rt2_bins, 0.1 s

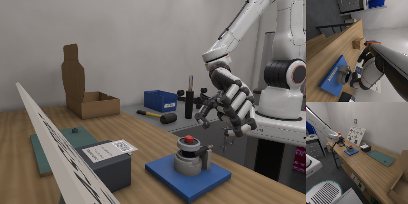R 517 -154 114, 68 -26 -69, 35 94 -1, 28, tips 24 32 157, 24 100 156, 9 63 101, -14 57 89, -31 56 80. Base. Camera 1014 -46 291, -84 -51 -21, -52 85 3

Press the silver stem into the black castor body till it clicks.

0 126 128 141 128 128 128 203 128 128 128 128 128 128 128 128 128 128 128 128 128 128 129 128 128 128
